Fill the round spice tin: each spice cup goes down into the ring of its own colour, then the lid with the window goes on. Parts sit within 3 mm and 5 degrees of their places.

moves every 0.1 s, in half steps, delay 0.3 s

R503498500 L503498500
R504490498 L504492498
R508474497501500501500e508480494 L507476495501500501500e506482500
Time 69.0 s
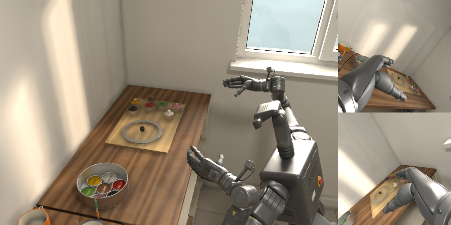C532 R576683599410532471466488593096t515488623i521606624m504606625r487607622l472604602e658728634 L534686477496514599596529500096t515512623i521394624m504394625r487393622l472396602e540759404

R511456494e519462490 L511458494e511468499
R511440494e526446486 L511442494e518454498
R507438495501500501500e522442485 L508438497500500503500e519446493
R501438499e518444486 L501438501e519442490
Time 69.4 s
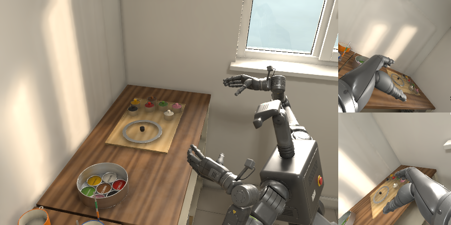C532 R576681599410532471466488593096t515488623i521606624m504606625r487607622l472604602e657727634 L534684477496514599596529500096t515512623i521394624m504394625r487393622l472396602e541757404

R499448501e518448486 L499446501e517450493
R499456501e519456488 L499456501e515458498
R500458503e518456489 L500456500e515460498
R501458501e516456488 L500458500e515458498
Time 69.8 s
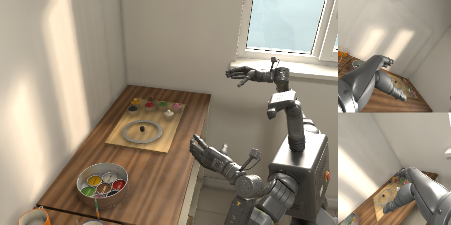C532 R578667598409531471466486593096t515488623i521606624m504606625r487607622l472604602e662716631 L536671476496513599595531500096t515512623i521394624m504394625r487393622l472396602e544747402

R500460503e515460489 L500460500499500499500e515462498
R497462503499500499500e515460489 L497462503e517462499
R497470503e519462488 L496468504e519470503
R496486504499500499500e515476492 L496482504500498497500e514484505
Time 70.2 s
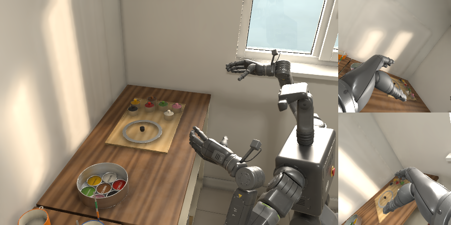C532 R577660599410532471466486593096t515488623i521606624m504606625r487607622l472604602e665707629 L535663476496513599595531500096t515512623i521394624m504394625r487393622l472396602e547739402

R497500503 L497496503e509496502
hold
hold
hold
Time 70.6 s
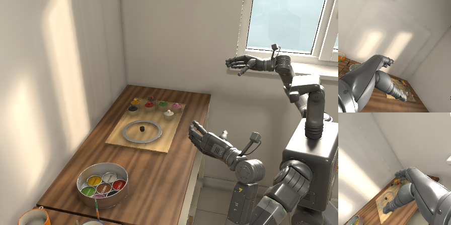C532 R576655599410532471466488593096t515488623i521606624m504606625r487607622l472604602e669700627 L535658477496514599596529500096t515512623i521394624m504394625r487393622l472396602e550733402

hold
B500500501
B504501508
B509504520
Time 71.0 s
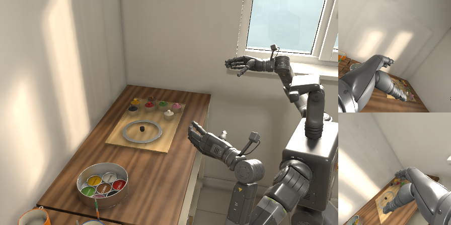C532 R576656599410532471466488593096t515488623i521606624m504606625r487607622l472604602e669700627 L534659477496514599596529500096t515512623i521394624m504394625r487393622l472396602e551733402

B516507534
R492500500 B522509546
B527512558
B530514566
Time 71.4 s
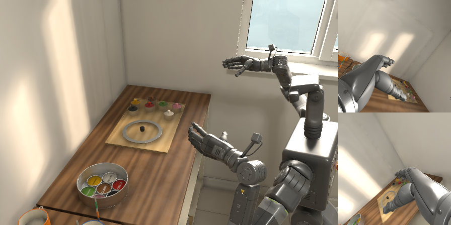C532 R571655597411532468462488592096t515488623i521606624m504606625r487607622l472604602e664700628 L533658473492514599595529504096t515512623i521394624m504394625r487393622l472396602e551733400

B533515572
B535516576
B536517579
B536517578
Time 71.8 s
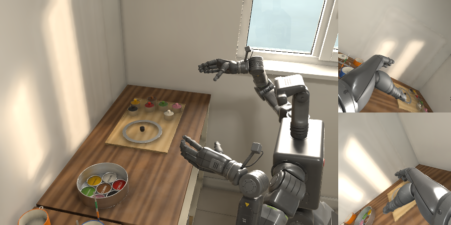C532 R540656584418532453447488584096t515488623i521606624m504606625r487607622l472604602e630700630 L525658455475514596594529520096t515512623i521394624m504394625r487393622l472396602e555733387

B534515574
B531514569
B527512560
B523510550
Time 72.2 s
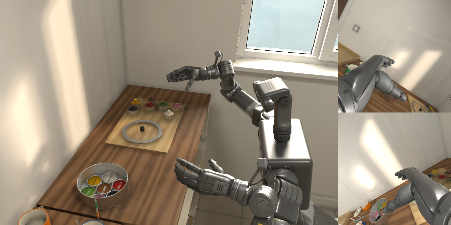C532 R505656558431532435429488570096t515488623i521606624m504606625r487607622l472604602e583700624 L519658430454514588587529541096t515512623i521394624m504394625r487393622l472396602e565733371

B518508538
B512505525
hold
hold
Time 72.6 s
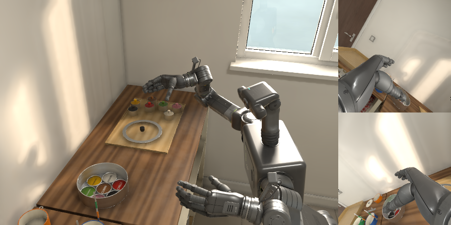C532 R484655535442532425419488557096t515488623i521606624m504606625r487607622l472604602e548700612 L519659410440514579579529554096t515512623i521394624m504394625r487393622l472396602e575733359

hold
hold
hold
hold
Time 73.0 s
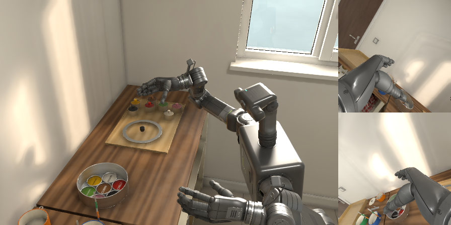C532 R481655530445532423417488555096t515488623i521606624m504606625r487607622l472604602e539700608 L520659407438514577577529557096t515512623i521394624m504394625r487393622l472396602e577733356

hold
hold
hold
Rm500499500
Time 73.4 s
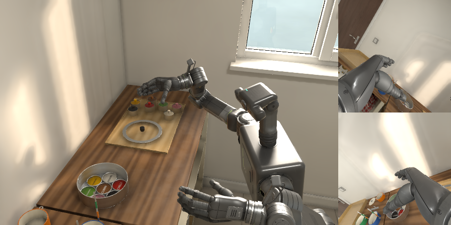C532 R481655531445532423417488555096t515488623i521606624m504606625r487607622l472604602e539700608 L520659407438514577577529557096t515512623i521394624m504394625r487393622l472396602e577733357

Ri498500500m500488501r500494501l500499500
Ri496500500m500457488r500467498l502482507
Ri495500500m502442464r502438474l505451500
Rm502455454r502444453l507437475
Ri498500500m502479464r503468451l505454452
Rm501495484r502492471l503482460
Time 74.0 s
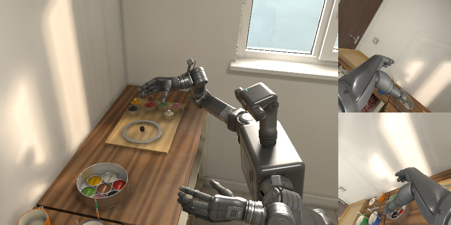C532 R481655531445532423417488555095t515488623i519606624m504590625r487597623l472600604e539700608 L520658407438514577577529557096t515512623i521394624m504394625r487393622l472396602e577733357

Rm500498493r500499490l501500479
Rm500499496l501500496
R507490498496494499500t500505501i499495501m500500497r500501496l500501497
R522474493489482498500t500510501i499489501
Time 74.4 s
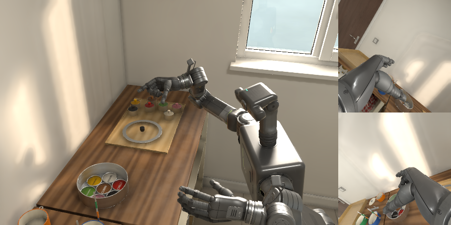C532 R481655531445532423417488555072t515488623i516605624m506544579r490540572l478537566e539700608 L520658407438514577577529557096t515512623i521394624m504394625r487393622l472396602e577733357

R538454491477470496500t500512501i500488501l500501498
R550438489467458495500t500513500i500487500
R556432491463450494500t500512500i500487500
R555434493460448494500t500513500i500487500
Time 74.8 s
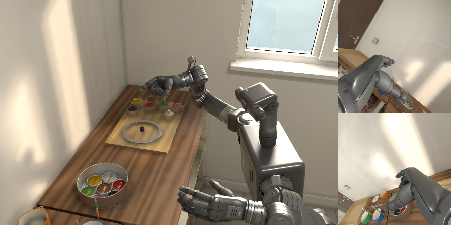C532 R483654530448530420415490551064t515493624i515600625m506544575r490540567l478539560e540700608 L520658407438514577577529557096t515512623i521394624m504394625r487393622l472396602e577733357

R552438498460446494500t500514500i500487500
R551440503460446494500t500512500i500488500
R550442510459448495500t500510500i500488500
R549442517459448495500t500509500i500495500
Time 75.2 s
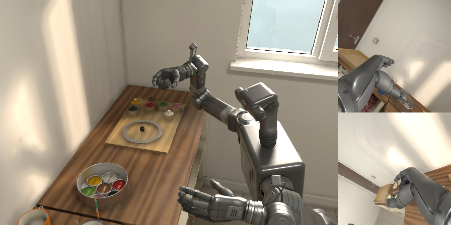C532 R495639527480508402402504520038t515510624i515581625m506544575r490540566l479539560e540702608 L520658407438514577577529557096t515512623i521394624m504394625r487393622l472396602e577733357

R551442527457448494500t500508500i500495500
R553440537458448493500t500502499i500495499e461532460
R554440545458450493500t501513496i502481495m500500497r500500498l500500498
R551438554458450493500t500501500i500499500m500500499r500500499l501500500
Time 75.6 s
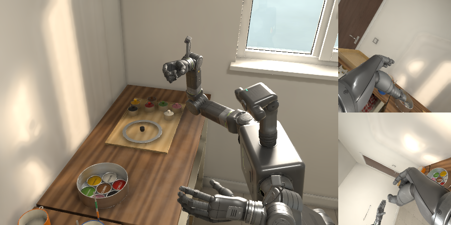C532 R506627529515481403402508483019t515523624i515570625m506544574r490540566l479539560e536708605 L520658407438514577577529557096t515512623i521394624m504394625r487393622l472396602e577733357

R548440564457450491500t500511498i501492498m500500499r500500499l500500499
R541442574457450491500t499494502i499509503m500500502r500500501l500500501
R534448579457450488500t499497501
R528450583458452487500t500494502
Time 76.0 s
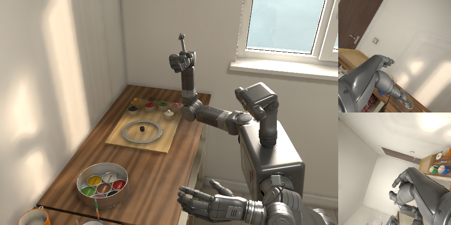C532 R517614539543454422414504450007t516530623i516560624m506544573r490540565l479539559e529713597 L520658407438514577577529557096t515512623i521394624m504394625r487393622l472396602e577733357

R521452591457452486500
R513456597456452483500
R502460600456452480500
R492466600458454478500
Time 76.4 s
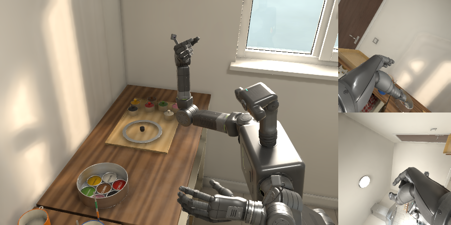C532 R524604556559432456434492425013t515527624i515566626m506544575r490540566l478539559e524716590 L520658407438514577577529557096t515512623i521394624m504394625r487393622l472396602e577733357

R482470602457454476500
R470476599460456473500
R460482596460456470500
R450488592461456468500
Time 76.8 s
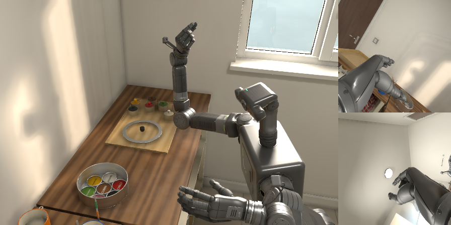C532 R523596577556417496458476412014t515526625i515566626m506544575r490540566l478539559e520717584 L520658407438514577577529557096t515512623i521394624m504394625r487393622l472396602e577733357

R440494588462458464500
R431500583465462461500
R425508578468464458500
R418516571468464455500
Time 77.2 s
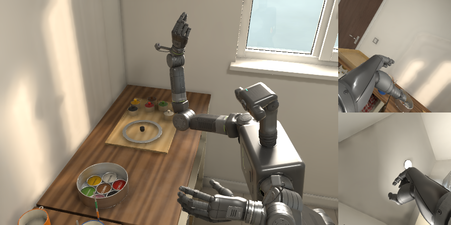C532 R513593597534411532478459411014t515526625i515566626m506544575r490540566l478539559e519718582 L520658407438514577577529557096t515512623i521394624m504394625r487393622l472396602e577733357

R414524563469466454500
R411534558470470452500
R412542553472474451500
R414550549474474448500
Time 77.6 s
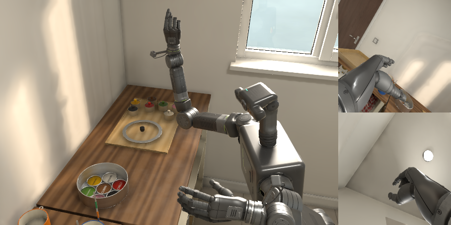C532 R496595612498417555485446417014t515526625i515566626m506544575r490540566l478539559e524720589 L520658407438514577577529557096t515512623i521394624m504394625r487393622l472396602e577733357

R418558544474478448500
R422566543476484446500
R427574540476488446500
R437580540478490446500
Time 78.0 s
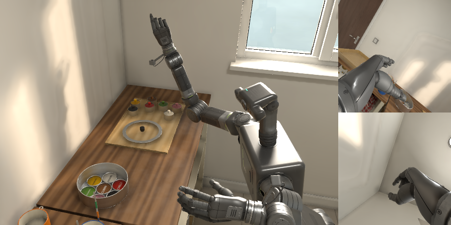C532 R477604623461435565480437425014t515526625i515566626m506544575r490540566l478539559e537719603 L520658407438514577577529557096t515512623i521394624m504394625r487393622l472396602e577733357

R450586541477492445500
R464594546476496446500
R482600548474500448500
R494606546476504452500
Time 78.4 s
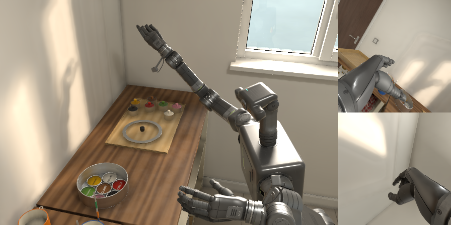C532 R462620631438464569463436433014t515526625i515566626m506544575r490540566l478539559e555709616 L520658408438514577577529557096t515512623i521394624m504394625r487393622l472396602e577733357

R505606545476508455500
R512606543479510457500
R520604544478510459500
R524602545478510459500
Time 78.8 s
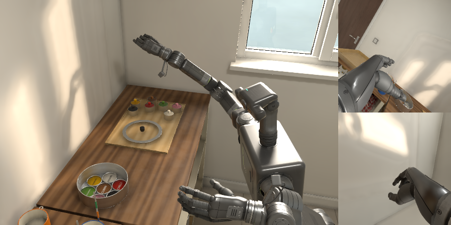C532 R459641641432498573441442444014t515526625i515566626m506544575r490540566l478539559e569700621 L520658408438514577577529557096t515512623i521394624m504394625r487393622l472396602e577733357

R524602545478512459500
R523604547478512456500
R523606547478512456500
R523602547478512456500
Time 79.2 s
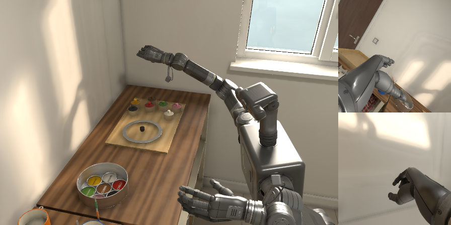C532 R463663650441526576423453456014t515526625i515566626m506544575r490540566l478539559e577698623 L520658408438514577577529557096t515512623i521394624m504394625r487393622l472396602e577733357

R521606546479512457500
R520606544478510459500
R518608540478510459500
R515612535476512457500
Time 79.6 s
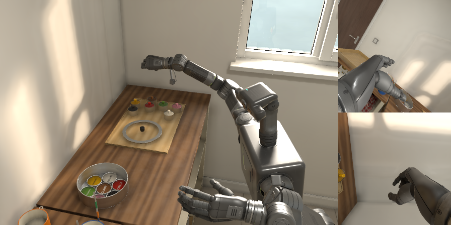C532 R467682658456549575410470467014t515526625i515566626m506544575r490540566l478539559e579698623 L520658408438514577577529557096t515512623i521394624m504394625r487393622l472396602e577733357

R511614526481510464500
R510616519490506481500
R511608512
R509582502
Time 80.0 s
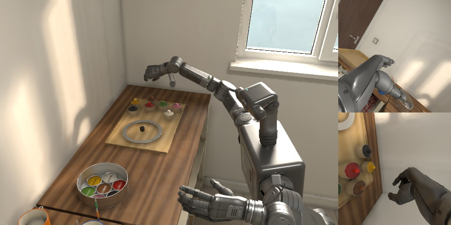C532 R472708667481572567403495478014t515526625i515566626m506544575r490540566l478539559e574700622 L520658408438514577577529557096t515512623i521394624m504394625r487393622l472396602e577733357

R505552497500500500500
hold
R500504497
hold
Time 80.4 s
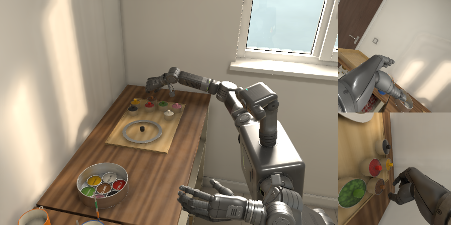C532 R473727669486574566402500480014t515526625i515566626m506544575r490540566l478539559e576701623 L520658408438514577577529557096t515512623i521394624m504394625r487393622l472396602e577733357

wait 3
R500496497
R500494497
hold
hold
